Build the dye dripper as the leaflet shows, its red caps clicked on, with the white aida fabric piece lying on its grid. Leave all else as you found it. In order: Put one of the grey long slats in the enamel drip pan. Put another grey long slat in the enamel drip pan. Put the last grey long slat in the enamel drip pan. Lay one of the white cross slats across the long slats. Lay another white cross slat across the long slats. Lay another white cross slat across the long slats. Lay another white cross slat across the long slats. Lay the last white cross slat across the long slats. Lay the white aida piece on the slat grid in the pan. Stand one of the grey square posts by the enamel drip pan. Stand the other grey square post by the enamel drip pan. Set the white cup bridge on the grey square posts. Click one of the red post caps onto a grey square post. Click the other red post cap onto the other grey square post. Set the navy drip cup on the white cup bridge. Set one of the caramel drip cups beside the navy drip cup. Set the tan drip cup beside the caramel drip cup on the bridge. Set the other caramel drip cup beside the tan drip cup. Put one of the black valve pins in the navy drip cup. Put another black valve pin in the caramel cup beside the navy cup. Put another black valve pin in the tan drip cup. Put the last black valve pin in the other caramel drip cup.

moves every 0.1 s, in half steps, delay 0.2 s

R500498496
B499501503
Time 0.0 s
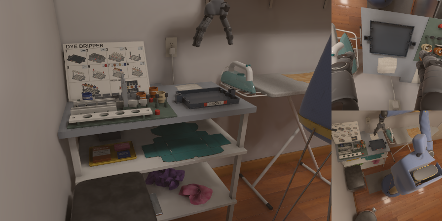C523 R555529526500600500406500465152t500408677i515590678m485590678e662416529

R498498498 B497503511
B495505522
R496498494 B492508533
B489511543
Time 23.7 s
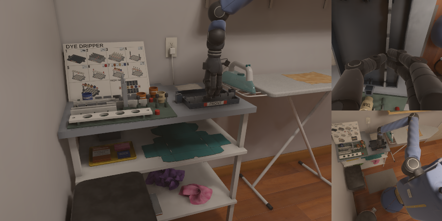C523 R552588509498600505529505405000t500488676i515510678m485510678e637432488

hold
hold
hold
Rt500510496i500492497m500492497
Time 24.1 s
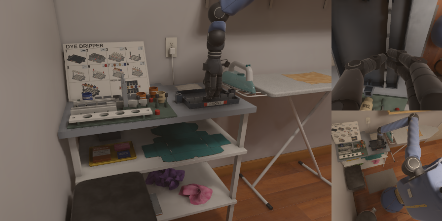C523 R552588509498600505529505405000t500488676i515510678m485510678e637433488

Rt500499500i500499500m500499500
Rt500498500i500501500m500501500
Rt500498500i500503500m500503500
Rt500497500i500504500m500504500
hold
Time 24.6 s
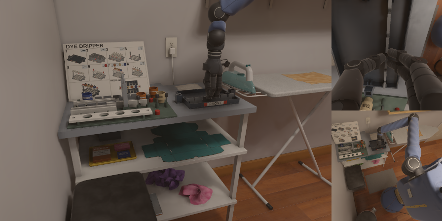C523 R552588509498600505529505405003t500485677i515511678m485511678e637433488

Ri500503500m500503500
hold
Ri500502500
Rm500501500
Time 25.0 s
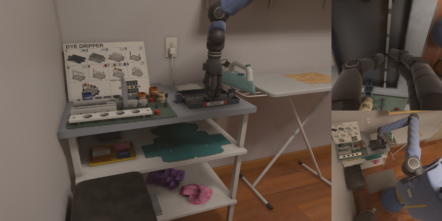C523 R552588509498600505529505405010t500483677i515516678m485515678e637433488

R498486498t500499500
R494470496
R482454497
R462446498498500500500e478492503
R436446498496500498500e450498509
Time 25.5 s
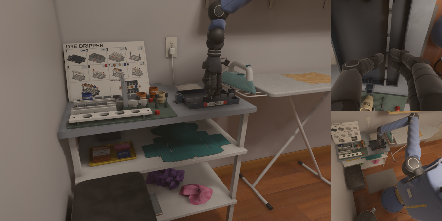C523 R551585509498600505530505405012t500482677i515517678m485516678e638431488

R414454499496500498500e429504512
R396460500496502498500e411508513
R396468500494502498500e402514510
R394466498496500498500e402512508
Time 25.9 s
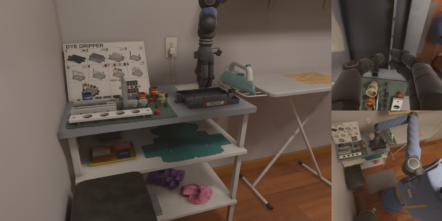C523 R539574509498600503530503405012t500482677i515517678m485516678e631429489

R398466498496500498500e400514504
R398466498496502498500e396512500
R398468500496502498500e392512496
R396468498496500498500e389512492
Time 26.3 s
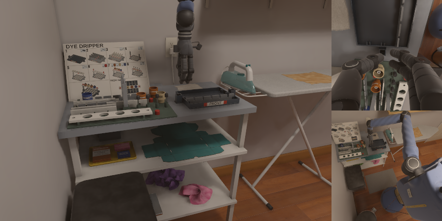C523 R516568509499600498529499404012t500482677i515517678m485516678e612431490

R396468498496500498500e387512490
R398470498496502498500
R398468500496502498500
R398466500496500500500
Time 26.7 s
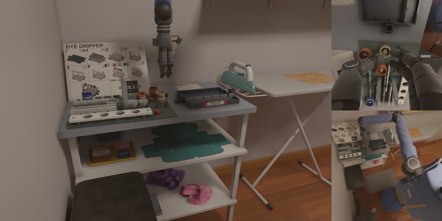C523 R493562510501600494528494404012t500482677i515517678m485516678e591433489

R398466500496500500500
R400468500496502498500
R400472500
R406480497498500498500
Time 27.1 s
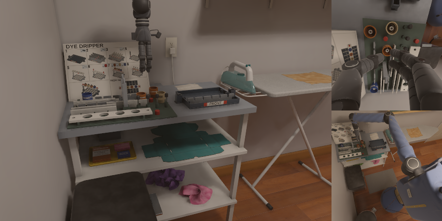C523 R471555510501599490527490404012t500482677i515517678m485516678e569434484

R420494499498500500500
R430504500498500500500
R442524501e371532419
R452550497500502500500e371542411
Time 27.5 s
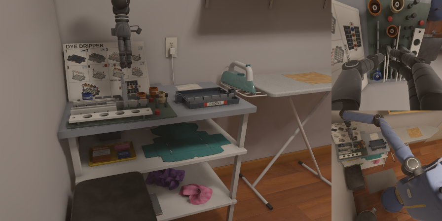C523 R450552510503599486526486405012t500482677i515517678m485516678e543438474

R464568498e384560407
R474580498e407572415
R486584499502500500500e434572428
R496572498e454576441
